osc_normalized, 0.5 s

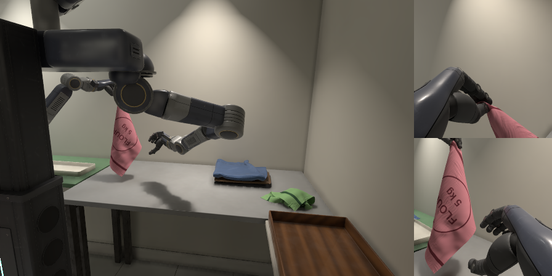R 494 -88 983, 22 77 -60, 75 26 61, 60, tips 15 9 124, 21 85 125, 4 84 125, -13 85 121, -28 87 109. L 565 93 1216, 63 -33 -70, -62 32 -71, 0, tips 14 -42 124, 22 -49 125, 6 -48 126, -13 -47 122, -28 -49 109. Base. Camera -549 -515 1259, 97 14 -21, 15 -99 2

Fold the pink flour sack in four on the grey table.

[0.004, 0.043, -0.112, 0.227, 0.236, -0.013, -0.26, 0.000, 0.000, 0.000, 0.000, 0.000, 0.000, 0.000, 0.000, 0.000, 0.000, 0.000, 0.000, 0.000, 0.000, 0.000, 0.003, -0.052, 0.074, -0.004, -0.013, -0.063, 0.99, 0.000, 0.000, 0.000, 0.000, 0.000, 0.000, 0.000, 0.000, 0.000, 0.000, 0.000, 0.000, 0.000, 0.000, 0.000, 0.000, 0.000, 0.000]
